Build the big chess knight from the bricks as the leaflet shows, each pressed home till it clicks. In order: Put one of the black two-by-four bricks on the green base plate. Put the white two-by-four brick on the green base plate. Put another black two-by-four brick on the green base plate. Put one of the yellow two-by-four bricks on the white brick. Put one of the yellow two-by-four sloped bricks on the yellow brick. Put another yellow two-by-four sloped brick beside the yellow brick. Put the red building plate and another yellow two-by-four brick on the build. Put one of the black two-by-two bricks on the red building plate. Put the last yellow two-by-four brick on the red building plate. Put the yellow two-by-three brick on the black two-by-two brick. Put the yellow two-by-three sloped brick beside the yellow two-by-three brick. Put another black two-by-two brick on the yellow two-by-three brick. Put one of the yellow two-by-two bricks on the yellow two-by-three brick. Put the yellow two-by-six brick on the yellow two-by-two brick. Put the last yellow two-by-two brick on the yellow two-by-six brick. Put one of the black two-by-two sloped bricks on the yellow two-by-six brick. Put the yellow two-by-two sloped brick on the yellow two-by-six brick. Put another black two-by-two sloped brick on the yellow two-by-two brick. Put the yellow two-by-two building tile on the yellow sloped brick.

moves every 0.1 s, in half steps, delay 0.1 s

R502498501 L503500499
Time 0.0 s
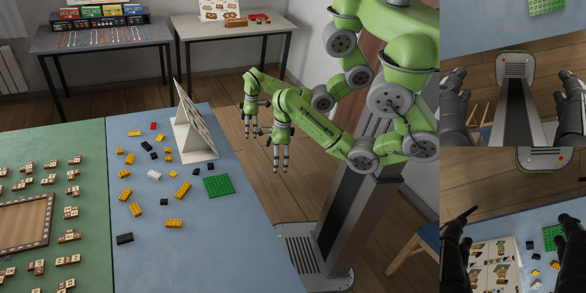C541 R539721544500600500507500400126t518426647i518574647m482574647r482426647e614674532 L559702470500600500493500600126t518574647i518426647m482426647r482574647e621666433

R490496505503506503500
R471494511506518508500
R446490516509532516500
R426488513513546523500
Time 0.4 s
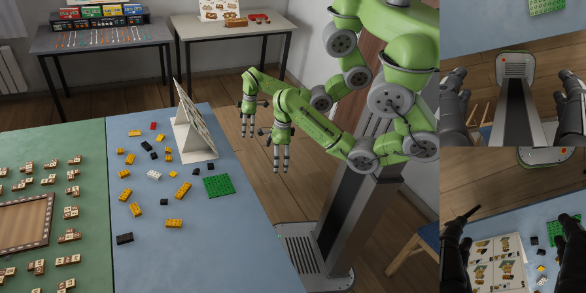C541 R533720546495600504495503400126t518426647i518574647m482574647r482426647e610676532 L559702470500600500493500600126t518574647i518426647m482426647r482574647e621666433

R415484501513556530500
R415482482512558534500
R424482464509556535500
R434484446506550534500
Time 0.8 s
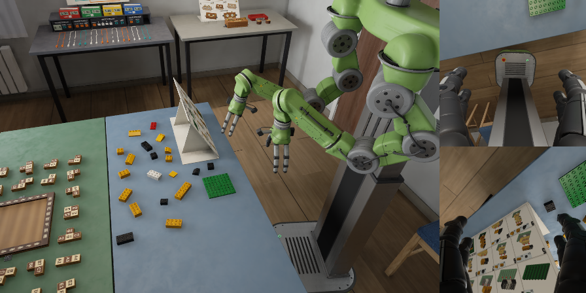C541 R515717544478596518455506411126t518426647i518574647m482574647r482426647e602680532 L559702470500600500493500600126t518574647i518426647m482426647r482574647e621666433

R450488447503540528500 L503498499
R470494458502526520500
R487498477500514513500
R497498491
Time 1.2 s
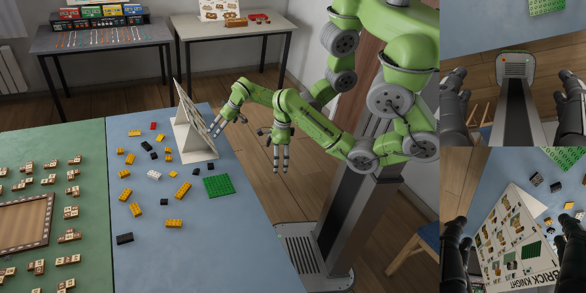C541 R507715536469592526437500423126t518426647i518574647m482574647r482426647e599681530 L559702470500600500493500600126t518574647i518426647m482426647r482574647e621666433

hold
hold
hold
hold
R503498499
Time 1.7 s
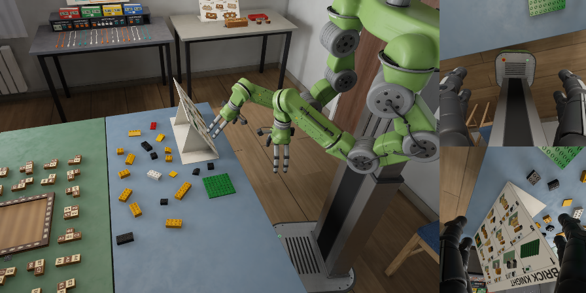C541 R507715536468591525437499423126t518426647i518574647m482574647r482426647e599682530 L559702470500600500493500600126t518574647i518426647m482426647r482574647e621666433

hold
hold
R505498504500502500500 L501500498500498500500
R511498525497508501500 L487502483500492500500
R520498549493518502500 L470506463500482500500e495500503
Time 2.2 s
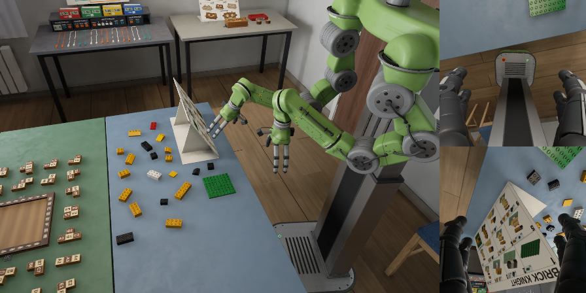C541 R508715537469592525435499424126t518426647i518574647m482574647r482426647e600682530 L557702469500600500491500600126t518574647i518426647m482426647r482574647e620666433

R530500580487528502500 L452510435500470500500e490496505
R540500602482538502500 L441512417499460502500e482498504
R547500613482542502500 L439514406499454502500e476504502
R553498613482544502500 L443516399499452502500e472502501
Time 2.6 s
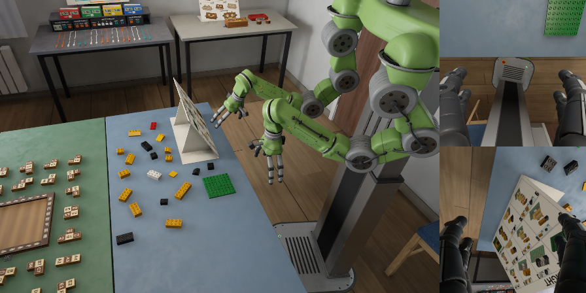C541 R515715557473594522418489443126t518426647i518574647m482574647r482426647e604682533 L546705453501600501465500594126t518574647i518426647m482426647r482574647e616666434

R556498610482544502500 L451516395497452501500e472502497
R559500606485546501500 L460516392497452501500e471504492
R564500606485546499500 L468516388497450501500
R569500603485546499500 L475516386497448501500
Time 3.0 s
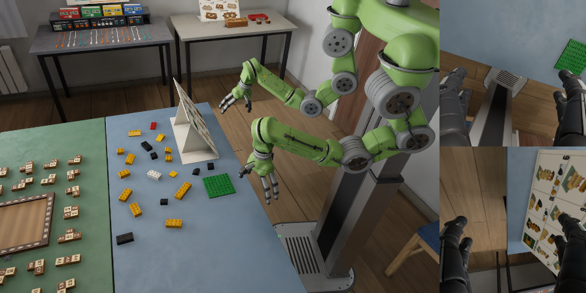C541 R527716579478596517405483473126t518426647i518574647m482574647r482426647e606682536 L536709431501600501435500576126t518574647i518426647m482426647r482574647e610667433

R572500600485548499500 L486518386497450501500
R575500597486548497500 L495518384497450501500
R580500596486548497500 L503518383497450501500
R583500593486548497500 L510518383497450501500
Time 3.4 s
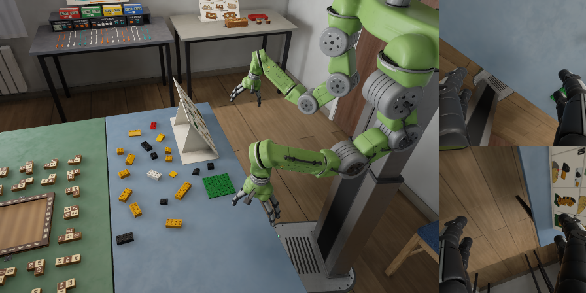C541 R543716599483598513402482508126t518426647i518574647m482574647r482426647e605681540 L534713407500600501412500548126t518574647i518426647m482426647r482574647e605669429

R586502590489548496500 L520520384497452501500
R589502587489548494500 L527520387497452501500
R593502582489548494500 L534520393498456499500
R594500578489548494500 L534518406498462499500
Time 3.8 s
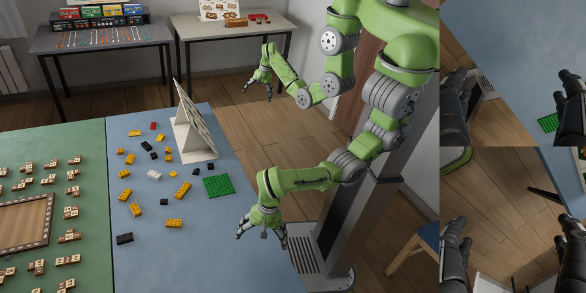C541 R561717617488599508410486542126t518426647i518574647m482574647r482426647e604680548 L539717384500600501401500517126t518574647i518426647m482426647r482574647e603671423

R599502575491548495500e504484546 L529518427498472499500
R600502572492548493500e508482547 L521514450497480501500
R604504567492546493500e511484548 L513508475497490501500
R605504565494546494500e515488549 L507502492498496499500
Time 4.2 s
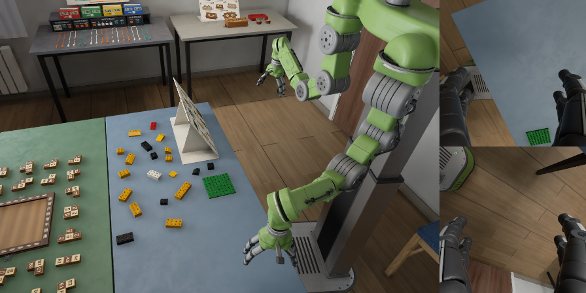C541 R582717632494600504430493571126t518426647i518574647m482574647r482426647e606676558 L543720373500600501400500501126t518574647i518426647m482426647r482574647e602673419

R601506557494544494500e516488546
R594506548494538492500e518486542 L502500501498500499500
R575506536496530492500
R553508524499520496500
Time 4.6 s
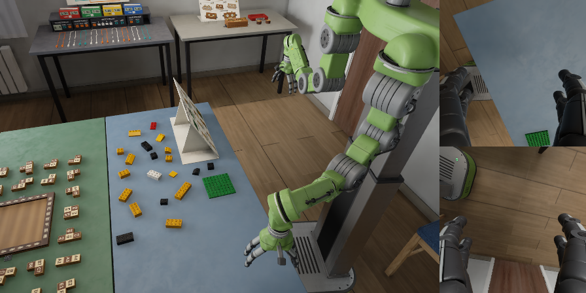C541 R601719642499600500452499587126t518426647i518574647m482574647r482426647e610674567 L543720373500600500400500501126t518574647i518426647m482426647r482574647e602673419

R528504511501510498500
R509500503501504498500
hold
R501500498
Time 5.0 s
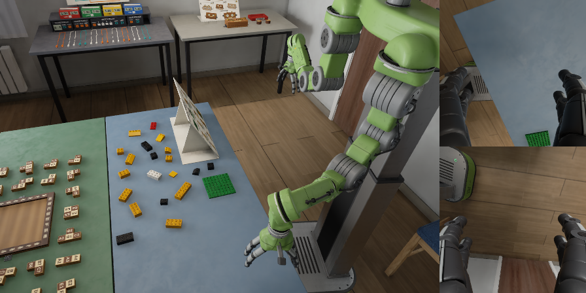C541 R604720644500600500456500590126t518426647i518574647m482574647r482426647e610674569 L543720373500600500400500501126t518574647i518426647m482426647r482574647e602673419

hold
hold
L503498499
hold
hold
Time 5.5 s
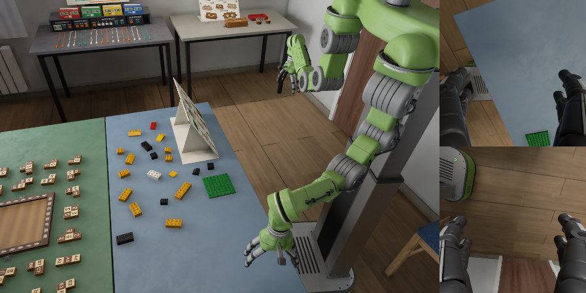C541 R604720644500600500456500590126t518426647i518574647m482574647r482426647e610674569 L543720373500600500400500501126t518574647i518426647m482426647r482574647e602673419

L503500499
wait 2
B502499499
B508497496
B516495491
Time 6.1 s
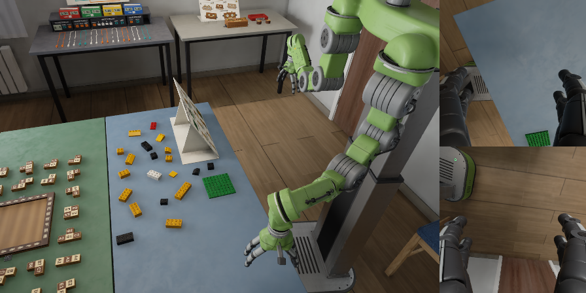C541 R604720644500600500456500590126t518426647i518574647m482574647r482426647e610674569 L542720373500600500400500501126t518574647i518426647m482426647r482574647e601673420

B525492486
B534489482
B542485478
B548483475
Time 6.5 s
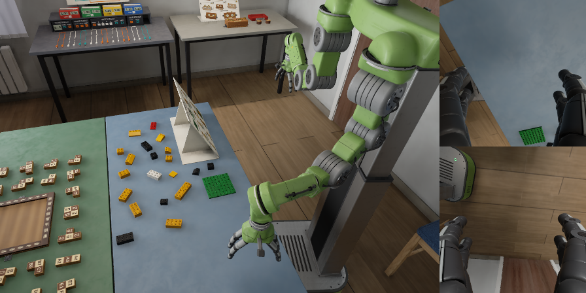C541 R599719649500600500461500592126t518426647i518574647m482574647r482426647e600674574 L524720381500600500400500506126t518574647i518426647m482426647r482574647e584673425

B553481472
B556480469
B560478467
B561478467
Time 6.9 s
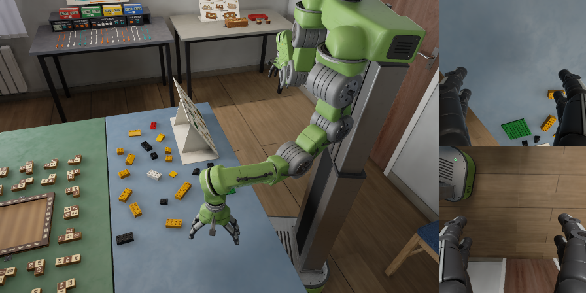C541 R589720659500600500469500595126t518426647i518574647m482574647r482426647e585674584 L491720399500600500401500515126t518574647i518426647m482426647r482574647e556673437

B562478467
B560479467
B558479468
B554481471
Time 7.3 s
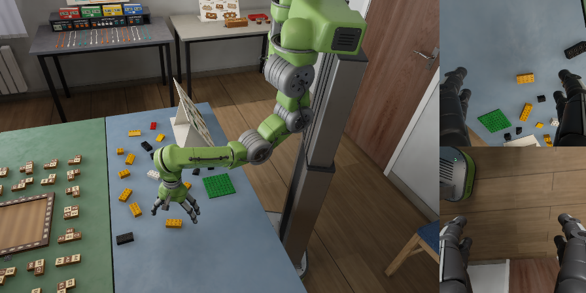C541 R580720670500600500478500598126t518426647i518574647m482574647r482426647e569674596 L458720421500600500403500524126t518574647i518426647m482426647r482574647e526673453

B549483474
B543485477
B536487480
B529490485
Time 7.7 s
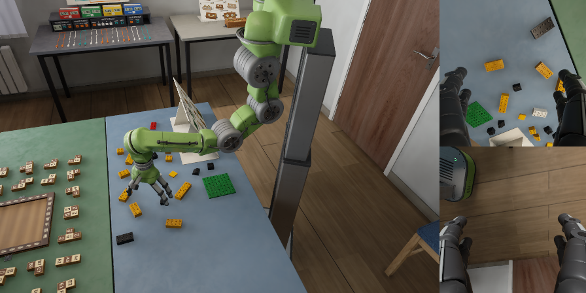C541 R574720679500600500485500599126t518426647i518574647m482574647r482426647e559674606 L435720439500600500405501531126t518574647i518426647m482426647r482574647e506673466

B520494489
B510497494
hold
hold
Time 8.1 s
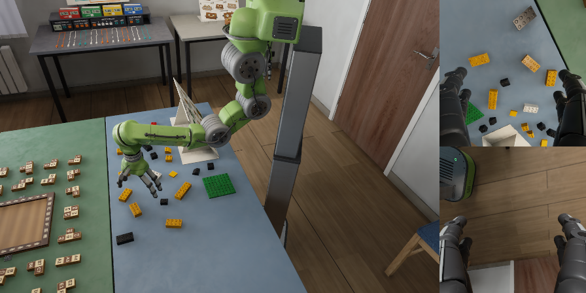C541 R573720682500600500487500599126t518426647i518574647m482574647r482426647e555674609 L429720445500600500406501533126t518574647i518426647m482426647r482574647e500673470

hold
hold
hold
hold
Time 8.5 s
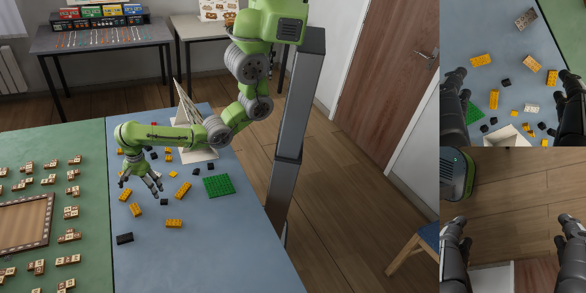C541 R574720681500600500487500599126t518426647i518574647m482574647r482426647e555674609 L430720444500600500405500533126t518574647i518426647m482426647r482574647e500673470

hold
hold
hold
L503500497
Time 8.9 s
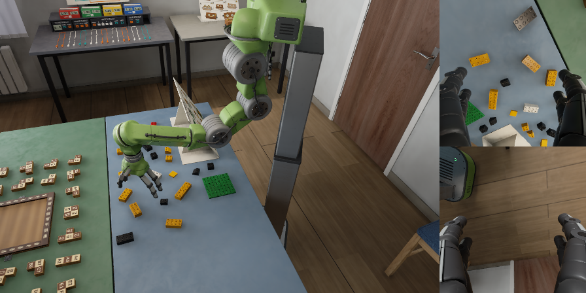C541 R573720682500600500487500599126t518426647i518574647m482574647r482426647e555674609 L429720445500600500405500533126t518574647i518426647m482426647r482574647e500673470

R503508499e500510500 L503508499e500510500
R501524498e500524500 L501524498e500524500
R499540497e500540500 L500542500e500538500
R500550500e500548500 L501552498e500548500
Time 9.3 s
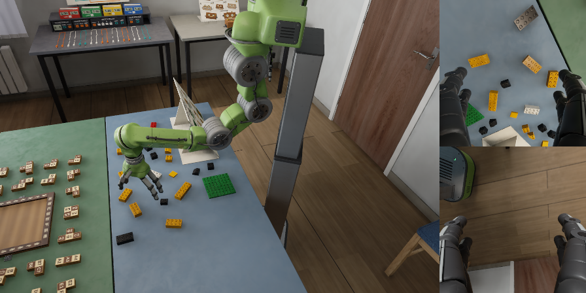C541 R573725682500600500487500599126t518426647i518574647m482574647r482426647e555678609 L429725444500600500405500533126t518574647i518426647m482426647r482574647e500677470

R500556500e500550500 L501556498e502552501
R501550498e500548500 L501550498e500548500
R501544496e501546498 L501544498e500546500
R503542497e500546500 L503542499e500546500
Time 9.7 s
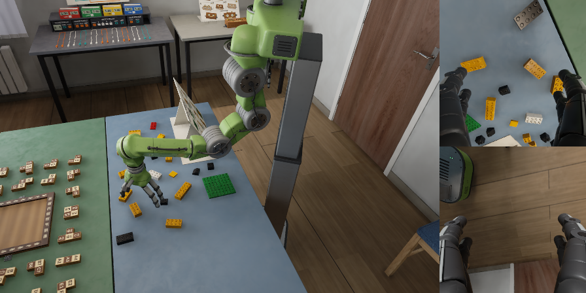C541 R573735682500600500487500599126t518426647i518574647m482574647r482426647e555688608 L429736445500600500405500533126t518574647i518426647m482426647r482574647e500687470

R503538499e500544500 L501538498e500542500
R501524498e501532503 L501524498e498532499
hold
R501500498
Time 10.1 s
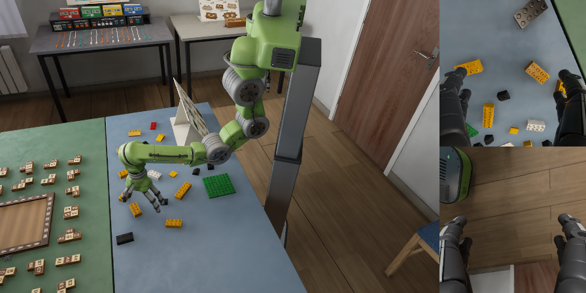C541 R573741682500600500487500599126t518426647i518574647m482574647r482426647e555695609 L429741445500600500406500533126t518574647i518426647m482426647r482574647e500694470

hold
hold
hold
L492504525500504500500t500495500i500505500m500505500r500495500
L480506552500506500500t500489500i500511500m500511500r500489500
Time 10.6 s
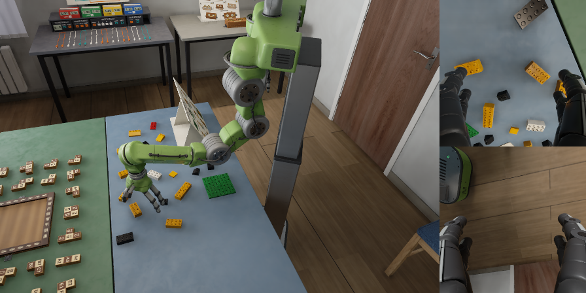C541 R573741682500600500487500599126t518426647i518574647m482574647r482426647e555695609 L429741445500600500406500533126t518574647i518426647m482426647r482574647e500694470

L467510586500510500500t500488500i500512500m500512500r500488500
L461512609500514500500t500490500i500511500m500511500r500489500
L461516624502516501500t500493500i500510500m500510500r500490500
L462516626502516501500t500495500i500504500m500504500r500496500
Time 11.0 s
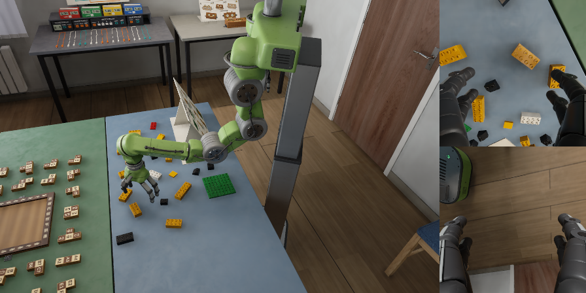C541 R573741682500600500487500599126t518426647i518574647m482574647r482426647e555695609 L422743464501600499409501541104t518560647i518440647m482440647r482560647e496695475

L466516628502516501500t500495500i500504500m500504500r500496500
L471516630502516501500t500502500i500506500m500506500r500494500
L476516629501516503500t500493501i500520500m500520500r500480500
L478516630503518503500t500500499i500501500m500501500r500499500
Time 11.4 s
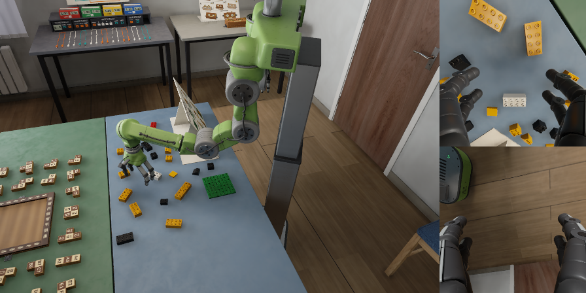C541 R573741682500600500487500599126t518426647i518574647m482574647r482426647e555695609 L415747491501600499414502551094t518557647i518447647m482447647r482553647e489695483

L481516631504518501500t500494500i500505500m500505500r500495500
L486516630502516501500t500501499i500490499m500490499r500510499
L490518630502516501500
L494518631503516503500
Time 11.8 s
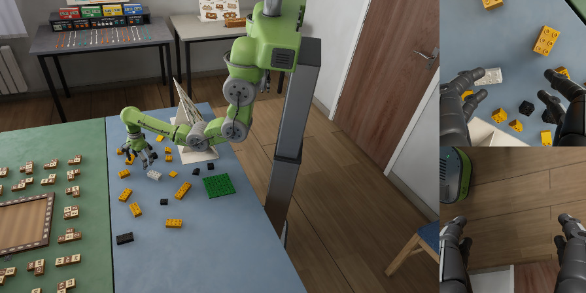C541 R573741682500600500487500599126t518426647i518574647m482574647r482426647e555695609 L412751518501600499421502561086t518553647i518450647m482450647r482550647e482693493

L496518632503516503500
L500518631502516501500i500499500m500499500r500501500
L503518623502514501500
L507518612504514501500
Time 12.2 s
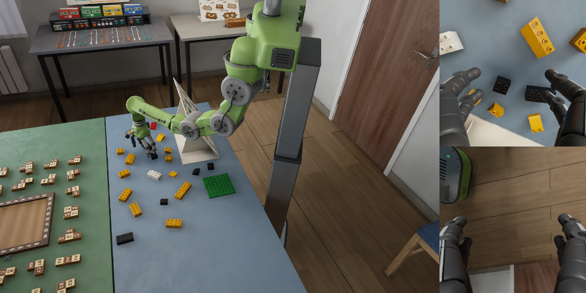C541 R573741682500600500487500599126t518426647i518574647m482574647r482426647e555695608 L411755546501600498428502570092t518554646i518446646m482446646r482554646e475688507

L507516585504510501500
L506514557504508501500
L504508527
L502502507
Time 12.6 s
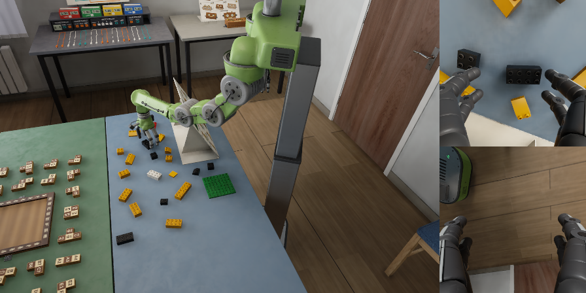C541 R573741682500600500487500599126t518426647i518574647m482574647r482426647e555695608 L412758562501600499433501574092t518554646i518446646m482446646r482554646e472683516

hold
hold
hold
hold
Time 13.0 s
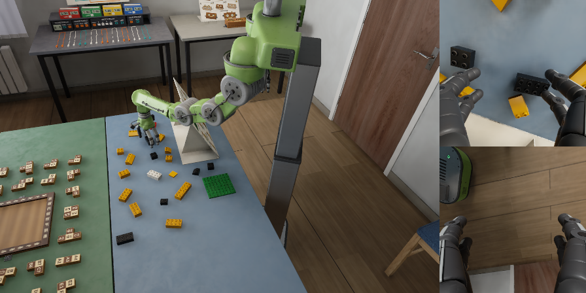C541 R573741682500600500487500599126t518426647i518574647m482574647r482426647e555695608 L412759563500600500433500574092t518554646i518446646m482446646r482554646e472683516

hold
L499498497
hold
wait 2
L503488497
